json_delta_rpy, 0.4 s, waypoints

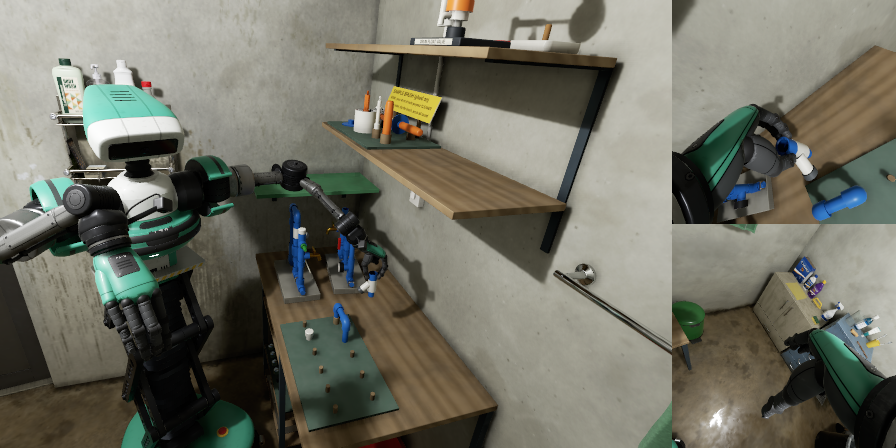R 536 -206 501, 0 0 -100, 100 0 0, 96, tips 15 -12 123, 21 106 124, 4 106 125, -13 107 122, -28 104 102. L 457 542 250, 0 1 -100, -51 -86 0, 22, tips 15 -28 125, 23 -64 125, 6 -65 126, -10 -43 56, -22 -42 51. Base. Camera 1086 -368 939, -61 68 -42, 72 69 7

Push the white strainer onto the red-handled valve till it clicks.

{"right": {"position": {"x": -0.2, "y": 0.2, "z": 0.2}}, "left": {"position": {"x": -76.7, "y": 110.2, "z": 65.8}, "rotation": {"roll": -0.1, "pitch": 0.0, "yaw": -1.9}, "grip": 0.07, "thumb": {"thumb_x": 1.1, "thumb_y": -19.9, "thumb_z": -6.0}, "index": {"index_x": -1.2, "index_y": 7.8, "index_z": -2.2}, "middle": {"middle_x": -0.6, "middle_y": 11.3, "middle_z": -4.3}, "ring": {"ring_x": 0.1, "ring_y": 0.4, "ring_z": 0.1}, "little": {"little_x": 0.5, "little_y": 0.3, "little_z": 0.2}}}
